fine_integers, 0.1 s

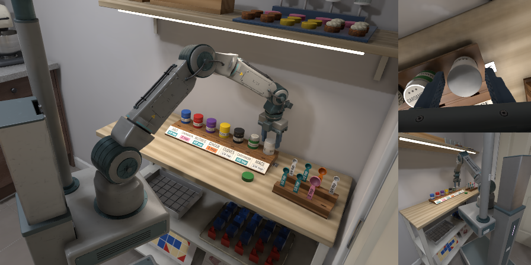R 698 -21 925, 14 1 -99, 13 -99 1, 57. Base. Camera -134 -684 1544, 50 71 -50, 84 -55 6
69815,-2061,92537,31260,2128,2219,5705,0,0,0

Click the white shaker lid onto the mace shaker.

69825,-2038,92636,31238,2136,2193,5797,8,1,0
